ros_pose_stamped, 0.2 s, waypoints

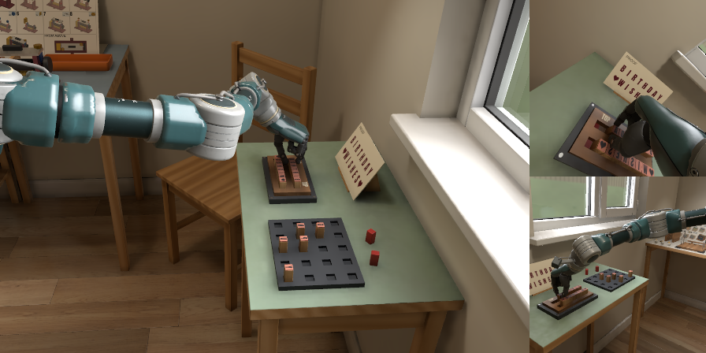R 722 -172 44, 4 -1 -100, 75 -66 4, 7, tips 15 32 124, 16 63 125, 7 45 62, -10 42 56, -22 42 51. Base. Camera -125 -894 687, 61 59 -53, 71 -71 3
pose: {position: {x: 0.7218, y: -0.1717, z: 0.0443}, orientation: {x: 0.910, y: 0.414, z: 0.015, w: 0.014}}
gripper: {position: 0.0070}
thumb: {thumb_x: 0.0147, thumb_y: 0.0319, thumb_z: 0.1241}
index: {index_x: 0.0155, index_y: 0.0629, index_z: 0.1255}
middle: {middle_x: 0.0068, middle_y: 0.0450, middle_z: 0.0624}
ring: {ring_x: -0.0099, ring_y: 0.0417, ring_z: 0.0561}
little: {little_x: -0.0220, little_y: 0.0419, little_z: 0.0508}
base: {forward: 0.0000, left: 0.0000, turn_left: 0.000}

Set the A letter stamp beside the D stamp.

gripper: {position: 0.0089}
thumb: {thumb_x: 0.0148, thumb_y: 0.0308, thumb_z: 0.1242}
index: {index_x: 0.0155, index_y: 0.0639, index_z: 0.1255}
ring: {ring_x: -0.0106, ring_y: 0.0417, ring_z: 0.0567}
little: {little_x: -0.0217, little_y: 0.0420, little_z: 0.0507}
base: {forward: 0.0001, left: 0.0000, turn_left: 0.000}
